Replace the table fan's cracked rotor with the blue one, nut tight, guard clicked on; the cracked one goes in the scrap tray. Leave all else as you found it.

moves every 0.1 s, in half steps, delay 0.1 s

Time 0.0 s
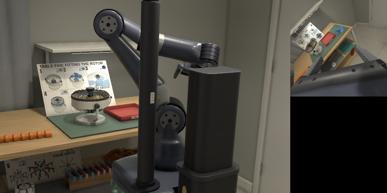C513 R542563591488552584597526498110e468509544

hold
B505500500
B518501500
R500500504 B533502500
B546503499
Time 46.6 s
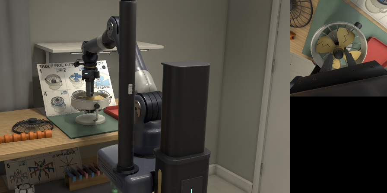C513 R430604689500600499532501595040e472516621

R502498498500584500500
R502498498500540500500
hold
hold
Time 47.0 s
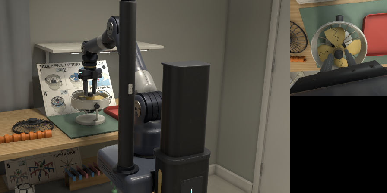C513 R431604689500600499573501569040e472516620

R502500500502500500460
hold
R502498498
hold
hold
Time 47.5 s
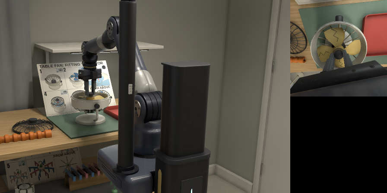C513 R431604689500600500573500569027e472516620

hold
R502498498500492500500
R502498498500456500500
R502498498500416500500
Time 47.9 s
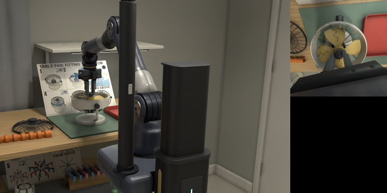C513 R431604689500600500571500570027e472516620

R502500498500396502500
R502500498500394502500
R502502498500394500500
R502502498500394500500
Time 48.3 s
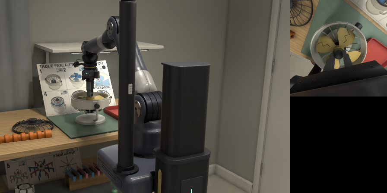C513 R430604689500600500508500600027e472516620

R502502498500392500500
R502502500500394500500
R502502500500394502500
R502500500500394502500
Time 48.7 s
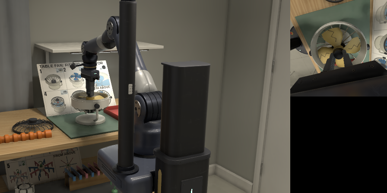C513 R431604689500600500434500575027e472516620

R502500500500394500500
R502498500500392500500
R500498500500394502500
R500496500500402502500
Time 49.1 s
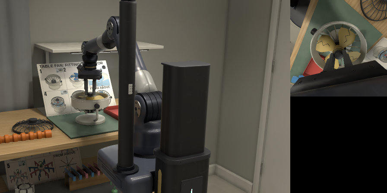C513 R431604689500600500400500504027e472516620

R500494500502438500500
R500494500502478500500
R500494500
hold
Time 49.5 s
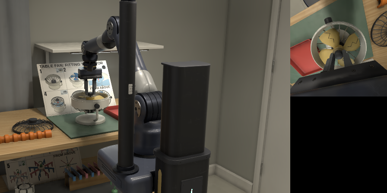C513 R431603689500600500409500458027e472516620

hold
hold
R500482500
R500468498
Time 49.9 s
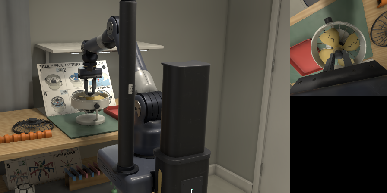C513 R431603689500600500409500458027e472516620

R502464498
R504470498
R502480498
R502490498
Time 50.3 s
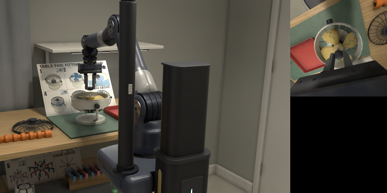C513 R431596689500600500409500458027e473515619

hold
hold
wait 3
R522488491500502500500
R549476482500504500500
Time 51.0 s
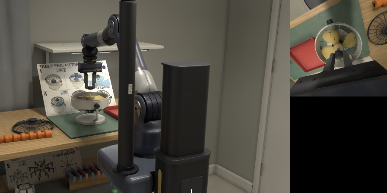C513 R431596689500600500409500458027e473514618

R575478474500504500500
R590488469500506500500
R598494465500506500500
R600498463498506500500
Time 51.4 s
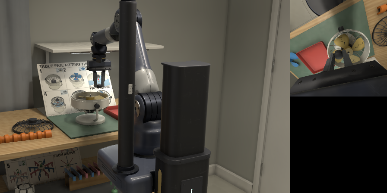C513 R445592684500600500408500461027e481507612

R598500465498506500500
R596504467500506498500
R580526472500506498500
R561554479500506500500
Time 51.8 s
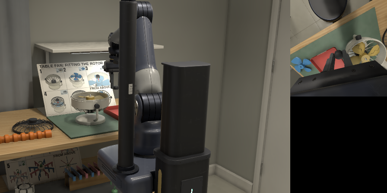C513 R466592677499600500406499465027e491501602

R537580488500506500500
R518594493500506498500
R508600496500506498500
R506600498
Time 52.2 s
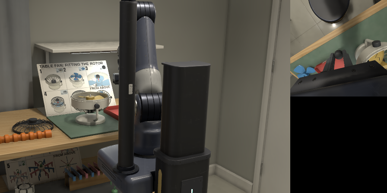C513 R475609674500600499405500470027e493502606

R504598498502504500500
R502590498502506500500
R500566498
R500542498
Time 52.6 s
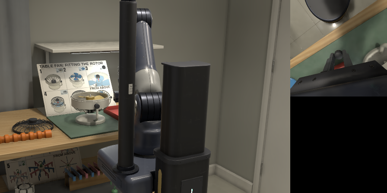C513 R476630673500600500404500473027e490509618

R500528498
R500520498
R500510500
hold
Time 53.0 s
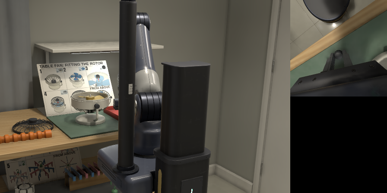C513 R476638673500600500404500474027e489512622

hold
R502502500500500500519
hold
hold
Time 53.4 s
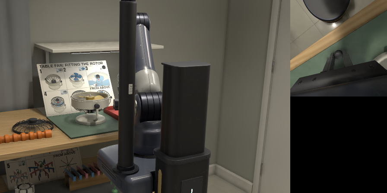C513 R476638673500600500404500474032e489512622

hold
hold
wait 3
R500470498500500502510
R500440498
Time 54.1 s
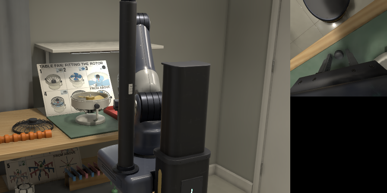C513 R476638673500600500404500474046e489512623

R500418500506500502500
R500404500510500503500
R500396500512500503500
R498398502514500503500
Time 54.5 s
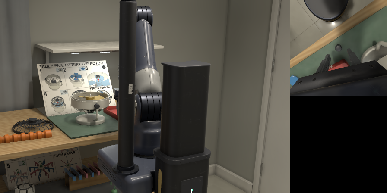C513 R476621673499600504404500474056e492504611

R492398504514502503500
R486402505512502503500
R465418512514502505500
R443442519514500505500
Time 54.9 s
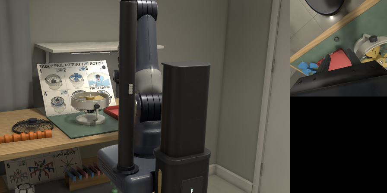C513 R474599674497599514403500475056e495498596

R420468528516500505500
R408490533516502505500
R404500535516502505500
R404502535516500505500
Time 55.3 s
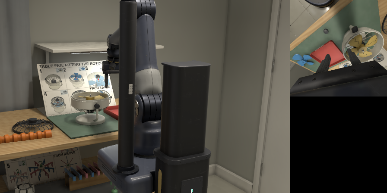C513 R457591680494596525403500476056e492498595

R404508533516500505500
R410514531516502505500
R435522523514502505500
R459526514510500503500
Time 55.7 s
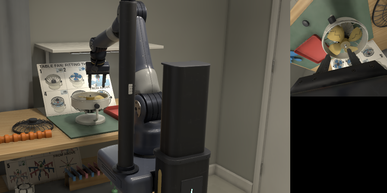C513 R437593687491593536403500476056e483502601

R482518507
R494508502502500502500
R500500500
hold
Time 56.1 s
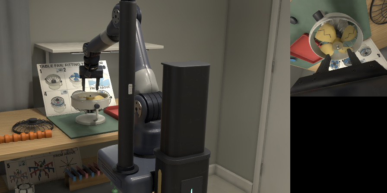C513 R431597690490591540403500477056e479504604

hold
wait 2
R500516500
R500532500
R500538500
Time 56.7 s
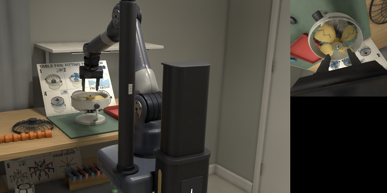C513 R430598690490591541403500477056e478504604

R502534498
R502530498
R502526498
R502516500
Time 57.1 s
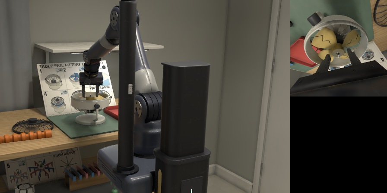C513 R430606690490591541403500477056e476506607

hold
hold
R502498498500500500460
R500498498500500500460
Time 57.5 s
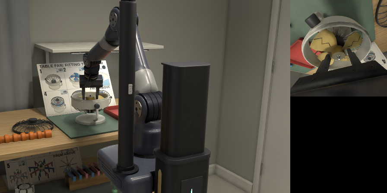C513 R430608690490591540403500477056e476507608

R500498498502500500460
R502498498502500500460
R502498498500500500490
R502498500498500500490
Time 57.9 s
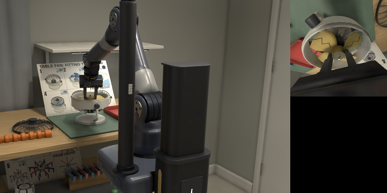C513 R430608690490591541403500477040e476507608

R502498500500500500490
hold
R500498498
hold
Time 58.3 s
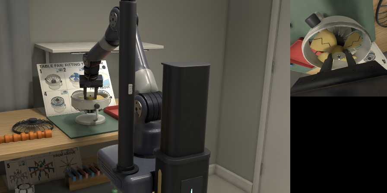C513 R430608690490591541403500477040e476507608

hold
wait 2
R502478498
R502456498
R502446498
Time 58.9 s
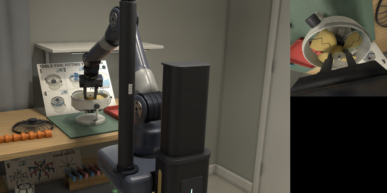C513 R430607690490591541403500477040e476506607

R504448502
R523446517
R546450532
R566462547
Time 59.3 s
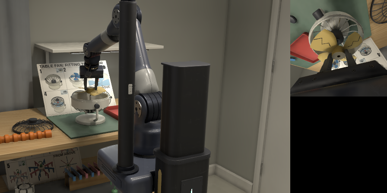C513 R432595691490591541403500477040e480504604

R577476558
R583490562
R583496562
R581502560
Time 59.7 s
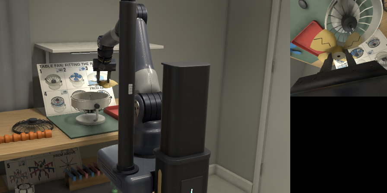C513 R448590703490591541403500476040e486504607

R581508558
R579522558
R573538556
R562558547
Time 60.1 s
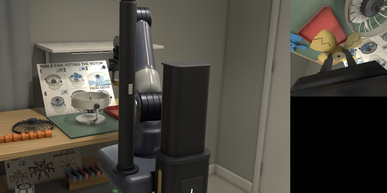C513 R465592716490591541403500477040e491507616

R550574537
R535584526
R523588515
R512574505
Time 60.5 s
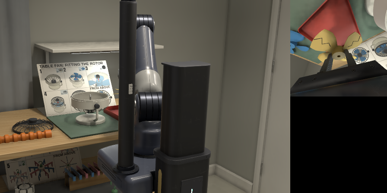C513 R476608725490591541403500477040e494515627

R504552500
R500528498
R500512498
hold
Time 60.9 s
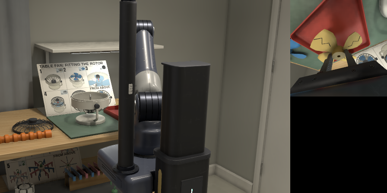C513 R478621726490591541403500477040e494520632

hold
hold
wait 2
R500520494
R501544490
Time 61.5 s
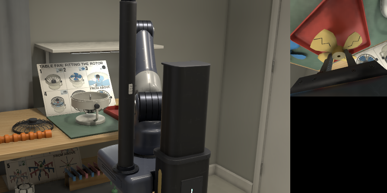C513 R478621726490591541403500477040e493520632

R500550492
R500540496
R500532498
R500522498
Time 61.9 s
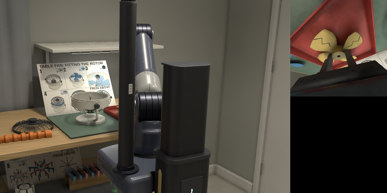C513 R478632725490591541403500477040e493524636

R500510498
R502504498
hold
hold
R502504498500500500516
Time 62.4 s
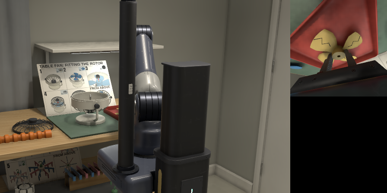C513 R478634725490591541403500477040e493525637

hold
hold
hold
hold
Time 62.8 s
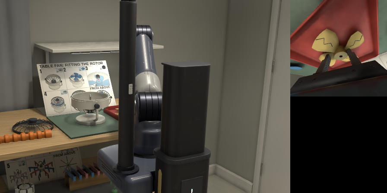C513 R478634725490591541403500477056e493525637

hold
R500472498
R506444498
R528428501500506500503
R556432505500510500500
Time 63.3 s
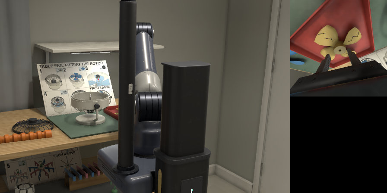C513 R479626725490591541403500477056e493522635

R580448508500512500500
R596468509500512500500
R604484511502512500500
R604492511502514500500
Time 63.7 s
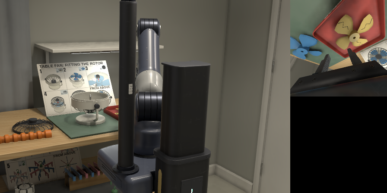C513 R497617727494591542401500486059e500518631

R602498511502514500500
R604500511502512500500
R602506511500512500500
R598512511500512498500
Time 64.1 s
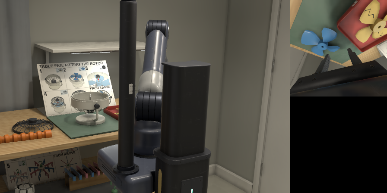C513 R519617730497590544400499496059e510519632

R572522506500510498500
R542524502502508500500
R522518501
R510508501
